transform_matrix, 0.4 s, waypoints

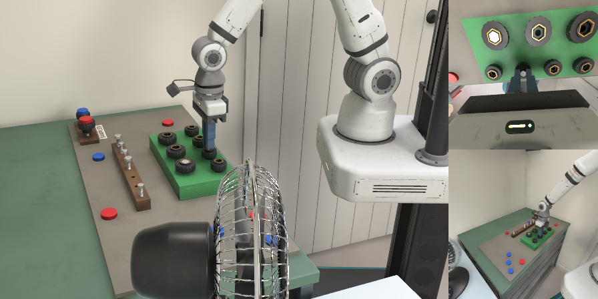R 472 120 95, 1 0 -100, 38 -93 1, 12. Camera 423 1285 658, 1 -89 -45, -100 -1 1
matrix: 0.927 0.375 0.011 0.472 0.375 -0.927 -0.002 0.120 0.009 0.006 -1.000 0.095; gripper: 0.012

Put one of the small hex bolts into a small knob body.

matrix: 0.927 0.375 0.011 0.471 0.375 -0.927 -0.002 0.120 0.009 0.006 -1.000 0.090; gripper: 0.000
